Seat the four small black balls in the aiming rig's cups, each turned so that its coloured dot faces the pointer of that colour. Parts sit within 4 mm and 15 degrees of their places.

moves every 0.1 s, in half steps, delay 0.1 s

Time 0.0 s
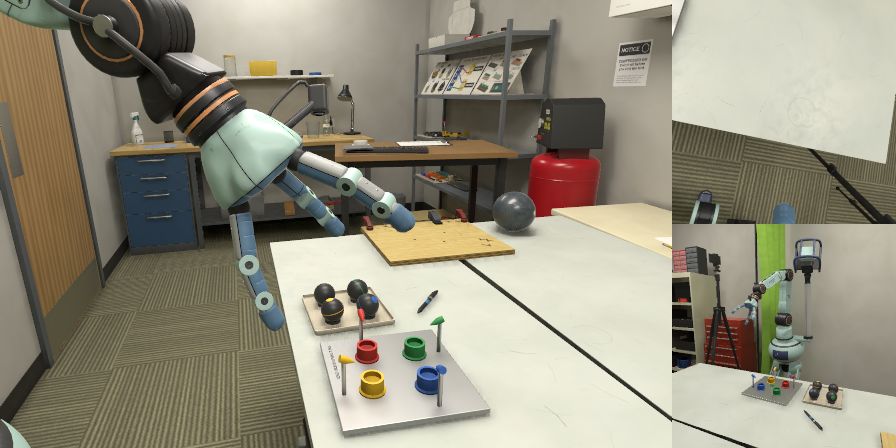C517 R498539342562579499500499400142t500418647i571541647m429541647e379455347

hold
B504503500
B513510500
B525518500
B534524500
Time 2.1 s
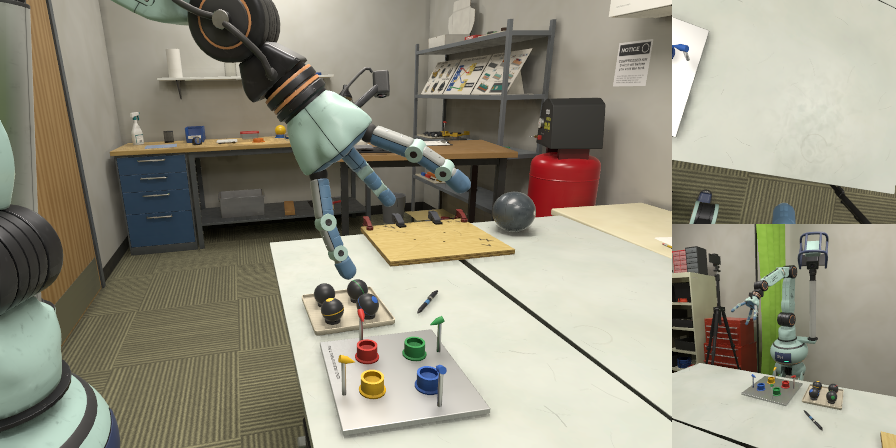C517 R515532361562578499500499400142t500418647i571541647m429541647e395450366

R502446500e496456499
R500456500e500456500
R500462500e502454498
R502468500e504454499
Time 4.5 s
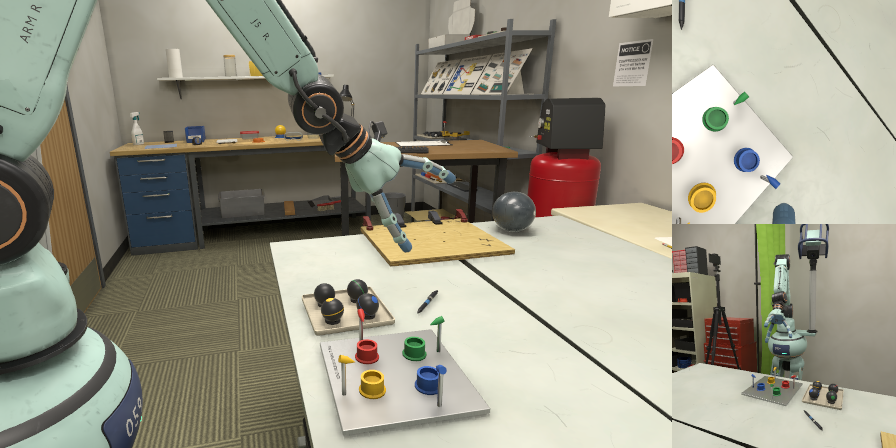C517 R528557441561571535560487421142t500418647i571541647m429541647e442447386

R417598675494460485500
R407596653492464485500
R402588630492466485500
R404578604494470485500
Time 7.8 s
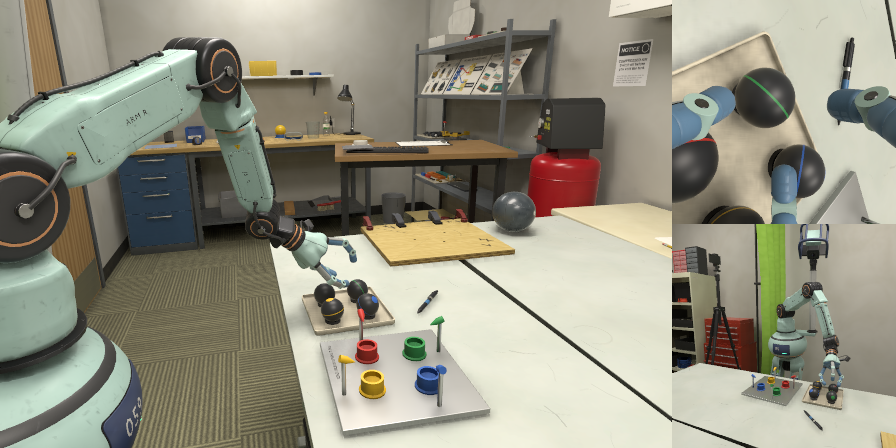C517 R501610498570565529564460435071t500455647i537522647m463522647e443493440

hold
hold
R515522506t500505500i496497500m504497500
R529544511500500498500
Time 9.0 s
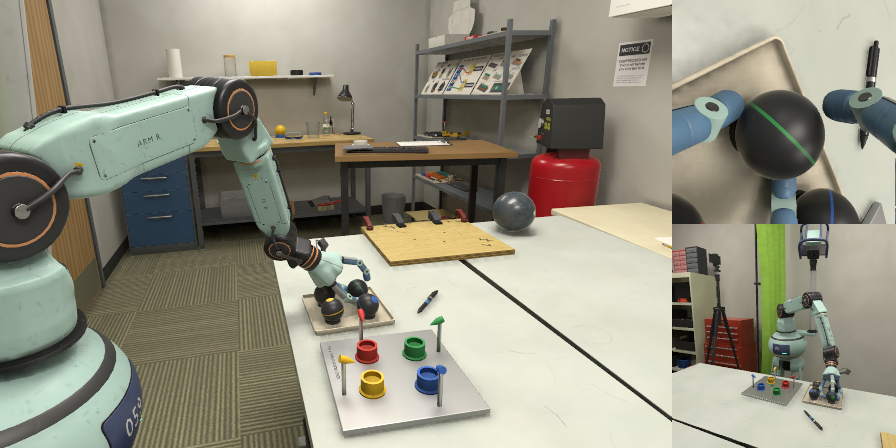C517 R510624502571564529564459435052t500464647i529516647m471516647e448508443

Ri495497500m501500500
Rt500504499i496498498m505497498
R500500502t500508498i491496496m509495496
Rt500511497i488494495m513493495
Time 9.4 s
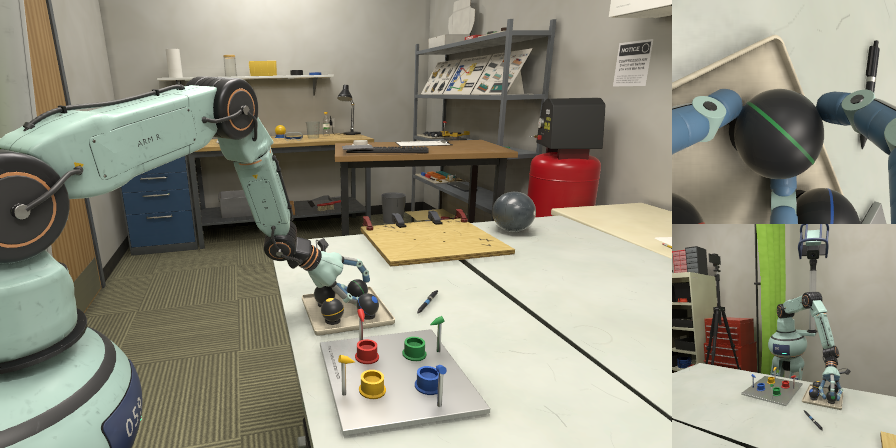C517 R510624502571564529564459435050t500464646i527515647m472516647e448508443

hold
hold
R500494500
R500486498
R501468494502502500500
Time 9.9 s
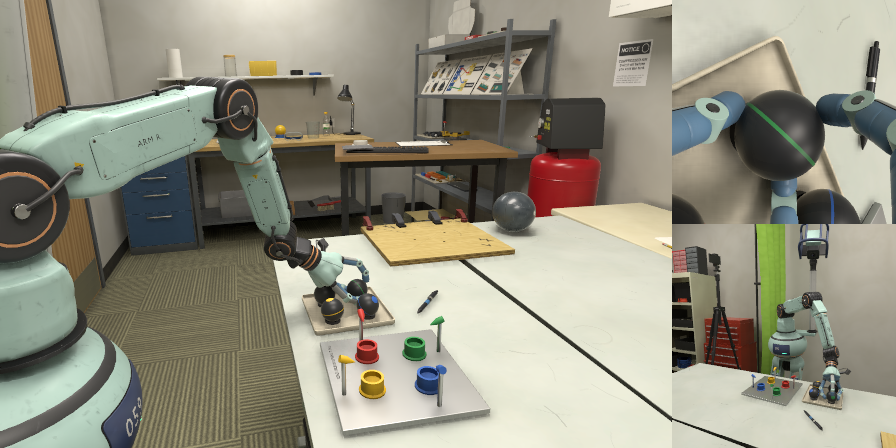C517 R510623502571564529564459435049t500465646i527515646m473516647e448507442

R504450485502504498500
R514430466500508498500
R521422445500512498500
R528428425503514496500
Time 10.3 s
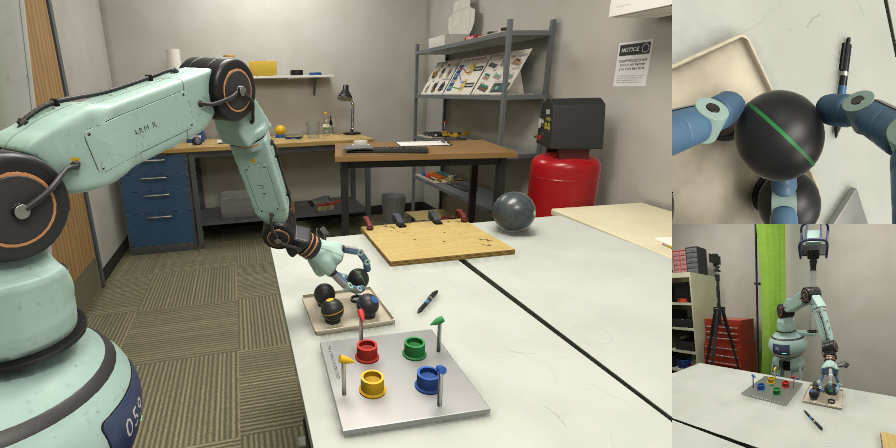C517 R512609494573563526560459431049t500465646i527515646m473516647e448494437

R535440408503516496500
R538456399502518498500
R542470391502520498500
R544484391502522500500
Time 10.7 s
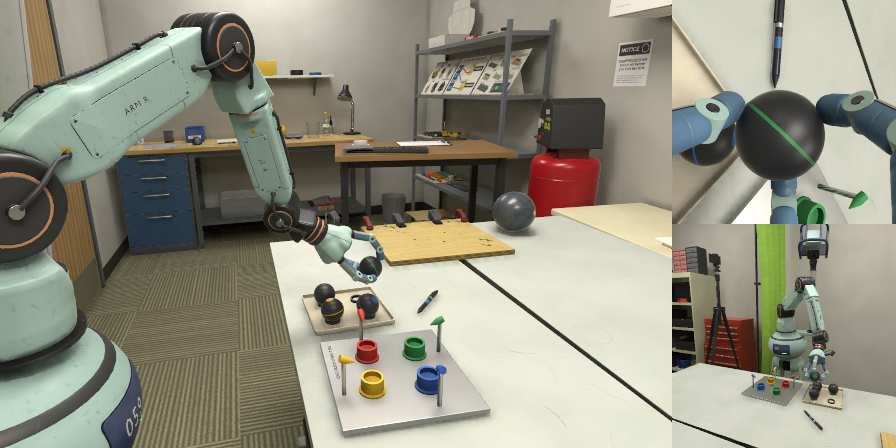C517 R519599476576561520552460424049t500465646i527515646m473516647e452482427

R544496390502522500500
R544508390502520500500
R543516393502518500500
R539526407500518500500
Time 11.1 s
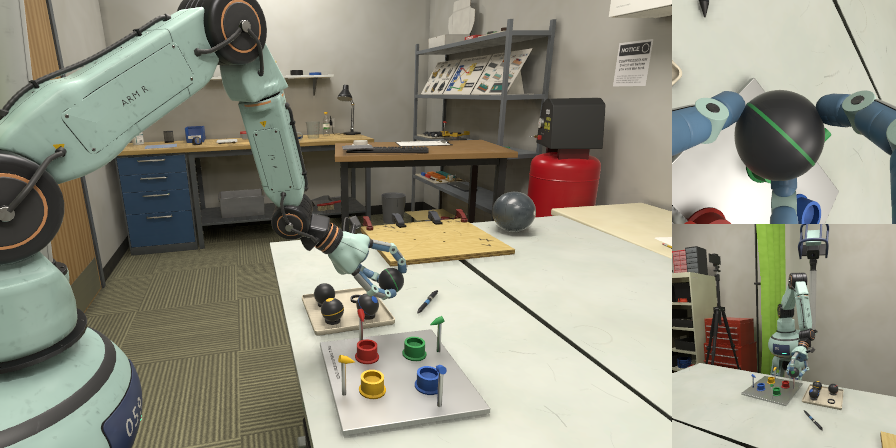C517 R528599451578561510540462417049t500465646i527515646m473516647e460479418

R532534424500514502500
R521532455500508502500
R511526480500504500500
R505514497
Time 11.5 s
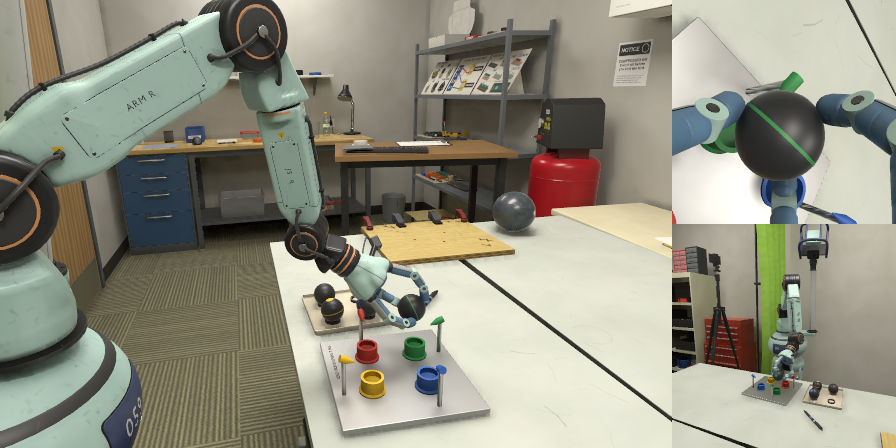C517 R534606437578562504534463414049t500465646i527515646m473516647e467484415

R502504500
hold
Rm513494496
R498502500
R498514500
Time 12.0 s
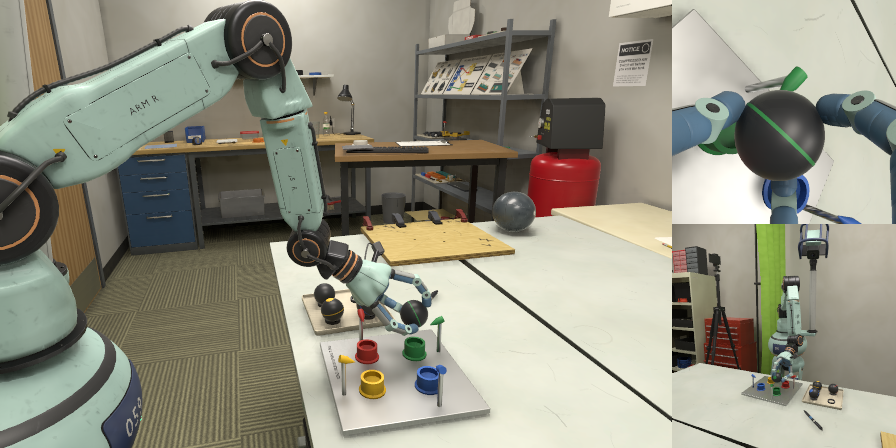C517 R534607437578562503533463413049t500465646i527515646m473516647e467485416

R500526498
R502532498
R502532498500498502500
R502526500
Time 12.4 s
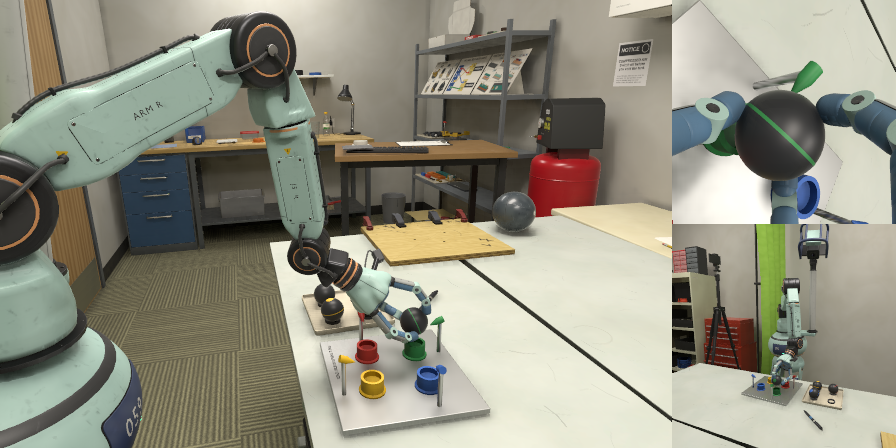C517 R534613437578562503533463413049t500465646i527515646m473516647e469490417

R502520500
R502514500
R502508500
hold
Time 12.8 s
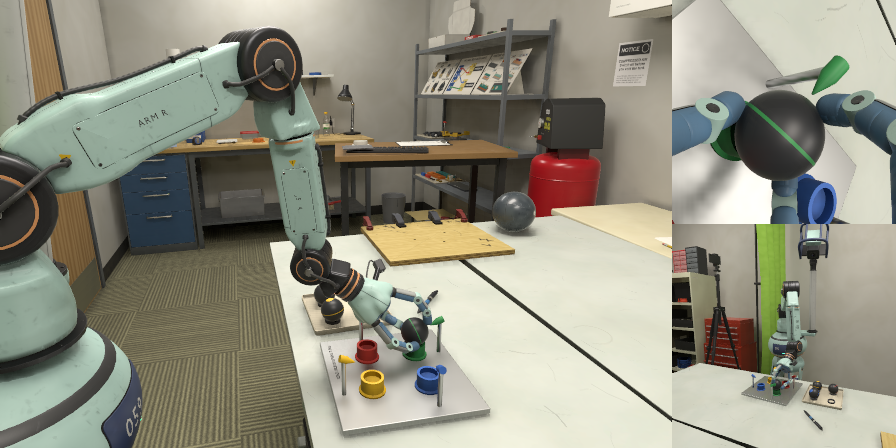C517 R535617437578563504534463414049t500465646i527515646m473516647e470493417

hold
Rt500507498i491496497m510495497
Rt500502499i497499499m503498499
Rt500499500i501501500m499501500
Rt500497500i503502500m497502500
Rt500495500i504502500m496502500
Rt500493500i508505500m492504500
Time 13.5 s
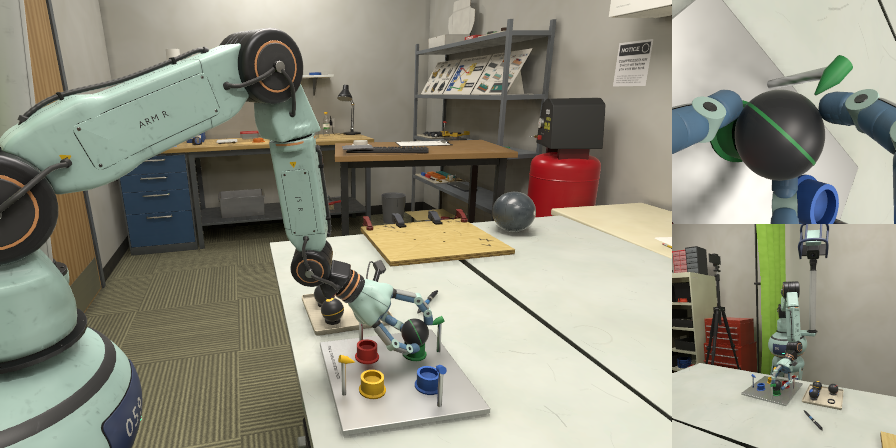C517 R535617437578563504534463414055t500462646i530517646m470518647e470493417

Rt500495500i506504500m494503500
R500502500t500499500
hold
R500500500
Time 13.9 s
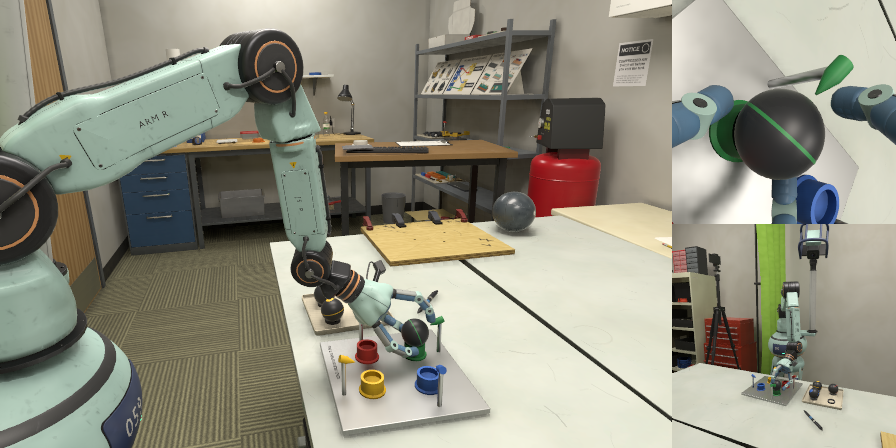C517 R535617437578563504534463414066t500458646i535520647m465521647e470493418

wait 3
R498496500t500495500i505503500m495503500
R492490501
R481474505496500499500m496502500
R470460513490496500500
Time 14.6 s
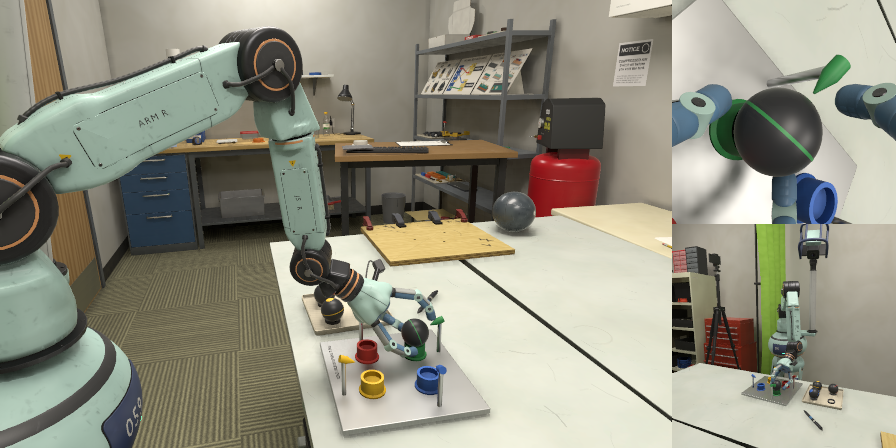C517 R534615437578563504534463414074t500455646i539523647m461523647e469490418

R457450530482490501500
R448448544471484502500
R445458554464478500500
R445470556460472500500
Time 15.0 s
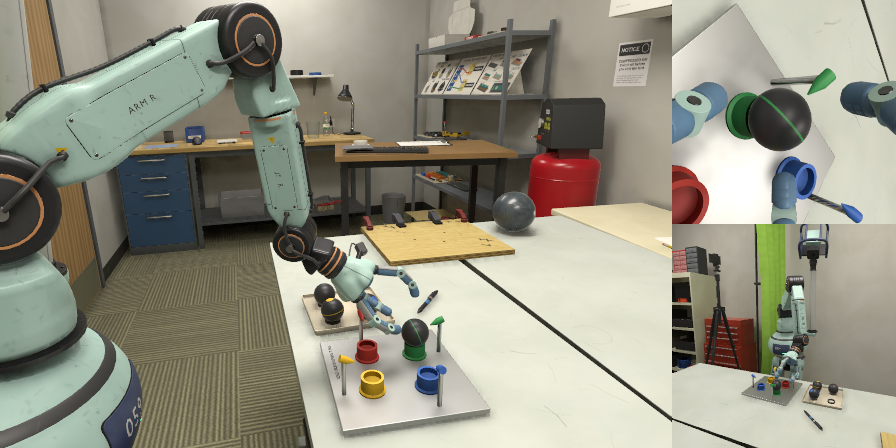C517 R524605444577563500542449425076t500454646i540523647m460523647e458481422

R446478556460468500500
R449484555460466498500
R449490553458466497500
R449494553458466499500
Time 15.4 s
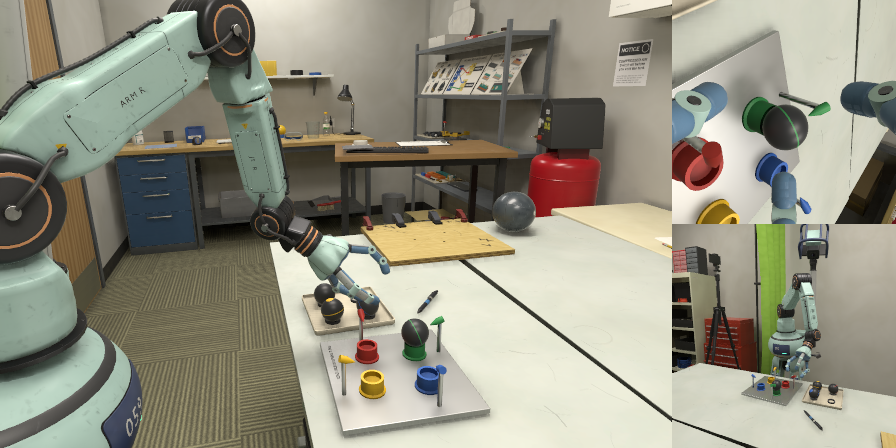C517 R513600457578563500556430456076t500454646i540523646m460523647e448480429

R449496553458466499500
R451500551458466499500
R449504551458466499500
R451506553458466499500
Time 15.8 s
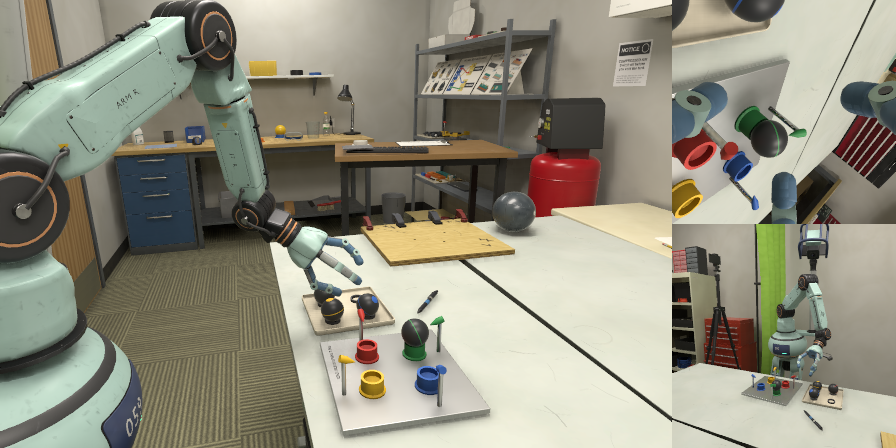C517 R500600470578562499562422502076t500454646i540523646m460523647e440481435

R451508553458464497500
R451512551458464499500
R453512551460466500500
R453516553458464499500
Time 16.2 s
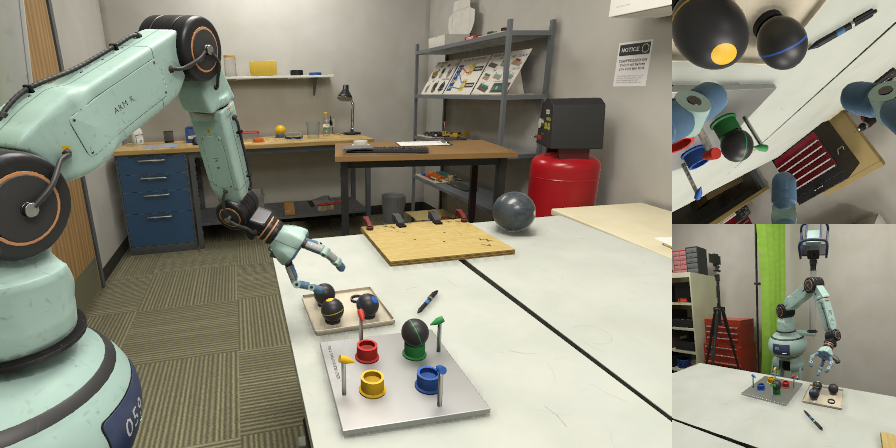C517 R491602480579562500557427538076t500454646i540523646m460523647e432486441

R455520554458464499500
R457522552460466500500
R464524547464468498500
R472526538470474499500
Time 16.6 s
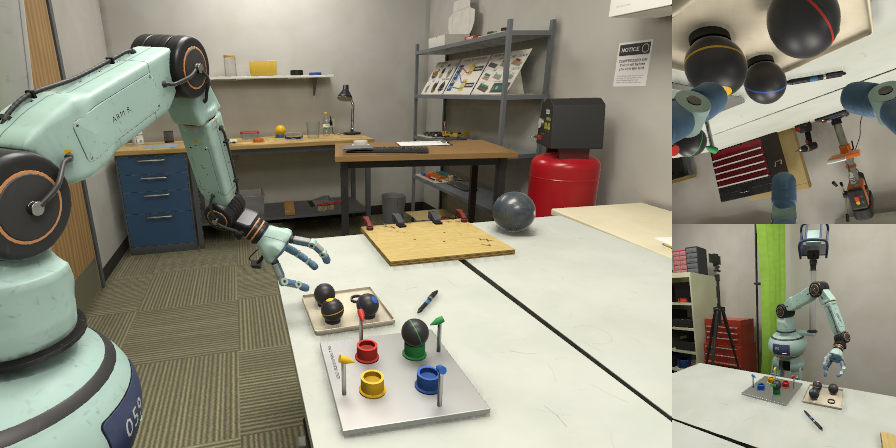C517 R481606492579562501543445571076t500454646i540523646m460523647e426493447

R486524526480482501500
R500520514490490500500
R505512505
hold
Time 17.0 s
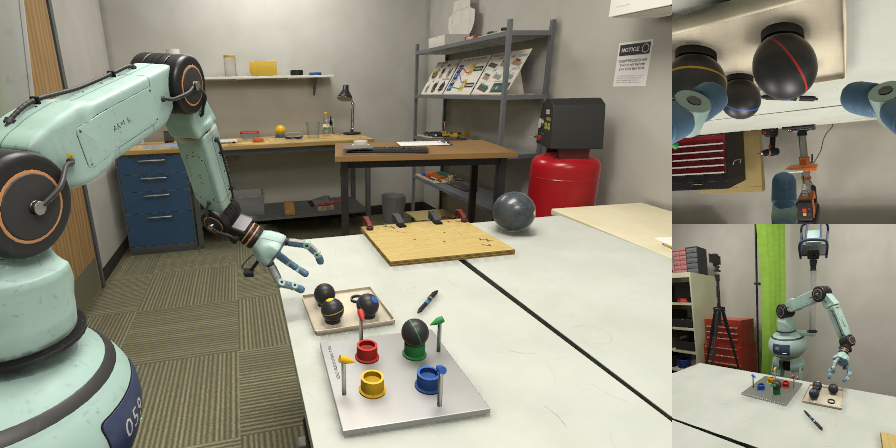C517 R479611496579562501534455583076t500454646i540523646m460523647e425498449

hold
hold
R516522501t500505500i496497500m504497500
R532542503502500500500
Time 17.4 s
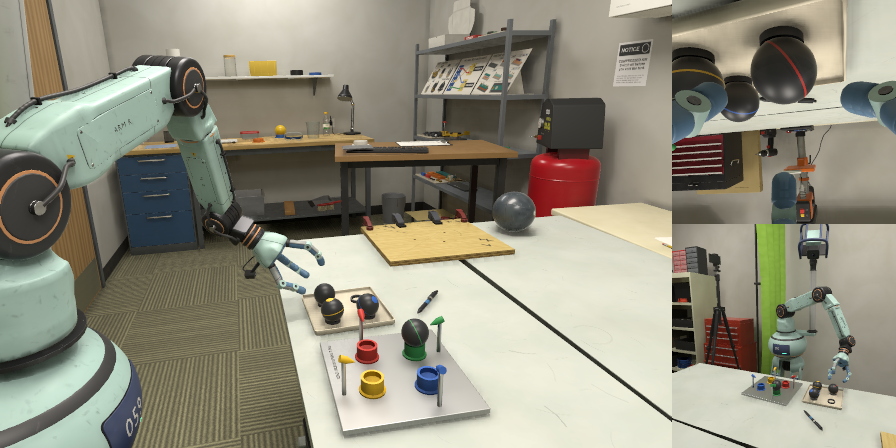C517 R481613496579562501534455583075t500454646i540523647m461523647e426500449

R538548504i496498500m504497500
R534544503502498502500t500505500i496498500m505498500
R524532502i496498500m505498500
R514518500t500504500i496498500m505498500
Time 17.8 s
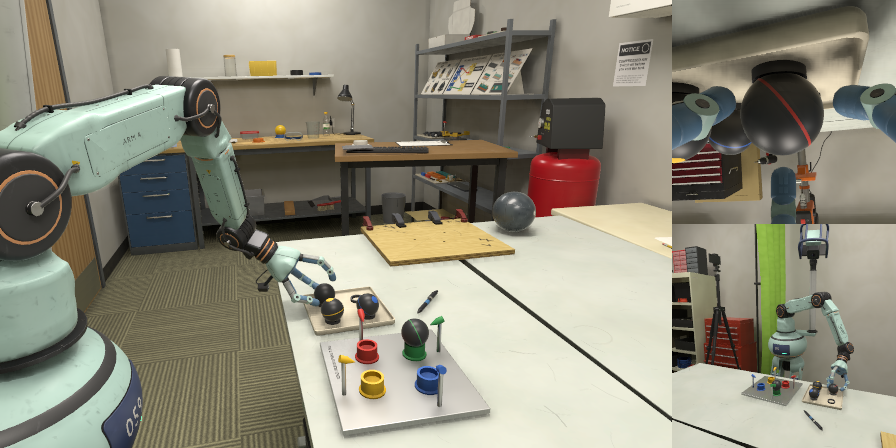C517 R488622497578563502534455582063t500461646i535520647m466520647e431508450

R506510499t500504500i496498500m505497500
Rt500504500i496498500m505497500
Rt500504500i496497500m505497500
R502500500t500504500i496497500m505497500
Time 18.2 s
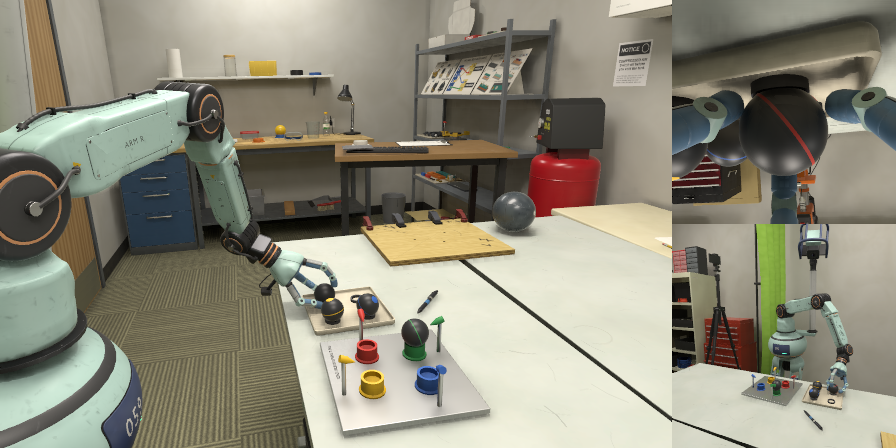C517 R489624497578563502534455582053t500465646i531518647m472517647e431510450

Rt500499500i496497500m505497500
Rt500501500i498499499m502499499
Rt500505499i494497498m506496498
Rt500510498i490495497m510495496
